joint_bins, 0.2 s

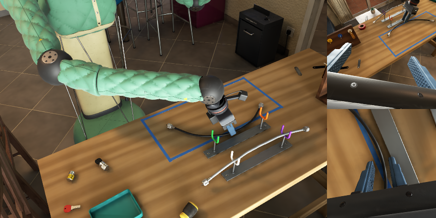R joints 73 1 -81 56 80 -65 153, 946 244 846, 11 38 -92, 98 -20 3, 28. L joints -8 49 48 122 87 -79 139, 571 635 1154, 79 -39 -47, -57 -75 -33, 110. Torso joints 685. Camera 1470 -239 1587, -67 30 -68, 47 88 -7

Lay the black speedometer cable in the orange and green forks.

129 128 124 127 131 131 128 65 128 128 128 128 128 128 128 255 128
